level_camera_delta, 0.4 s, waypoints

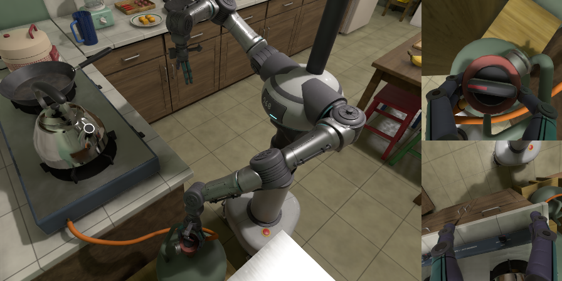R -88 489 778, 0 100 0, 45 0 -89, 83, tips 0 -50 96, 8 49 97, -8 49 97. L -56 797 323, -14 90 -42, -94 2 34, 51, tips 0 30 95, 8 -32 97, -8 -31 96. Camera 1527, 1 73 69, 100 -1 0

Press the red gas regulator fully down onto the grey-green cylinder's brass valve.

R501500501500500500500 L500500500501500500494t500500500i500499500m500499500
